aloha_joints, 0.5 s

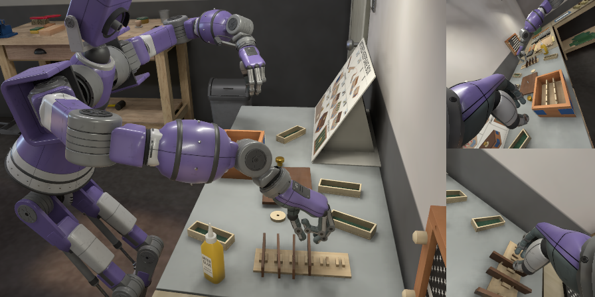R joints 129 49 -116 74 81 -38 31, 681 -316 931, 6 0 -100, 100 4 6, 13, tips 15 32 125, 24 61 125, 6 61 125, -10 40 67. L joints 135 77 -98 109 121 -56 -35, 478 237 1043, 8 -15 -99, -49 86 -17, 22, tips 15 -29 124, 24 -65 125, 6 -66 125, -10 -40 66. Torso joints 397. Base. Camera 688 -1031 1507, -22 86 -46, 98 21 -6
[2.361, 1.349, -1.710, 1.910, 2.106, -0.971, -0.602, 0.23, 0.015, -0.029, 0.124, 0.024, -0.065, 0.125, 0.006, -0.066, 0.125, -0.010, -0.040, 0.066, 2.256, 0.858, -2.016, 1.287, 1.422, -0.665, 0.544, 0.14, 0.015, 0.032, 0.125, 0.024, 0.061, 0.125, 0.006, 0.061, 0.125, -0.010, 0.040, 0.067, 0.397, 0.000, 0.000, 0.000]

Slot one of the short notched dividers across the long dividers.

[2.360, 1.348, -1.710, 1.909, 2.107, -0.971, -0.602, 0.23, 0.015, -0.029, 0.124, 0.023, -0.066, 0.125, 0.006, -0.065, 0.125, -0.010, -0.041, 0.066, 2.223, 0.868, -2.018, 1.303, 1.377, -0.611, 0.569, 0.14, 0.015, 0.032, 0.125, 0.024, 0.061, 0.126, 0.006, 0.061, 0.126, -0.010, 0.040, 0.067, 0.397, 0.000, 0.000, 0.000]
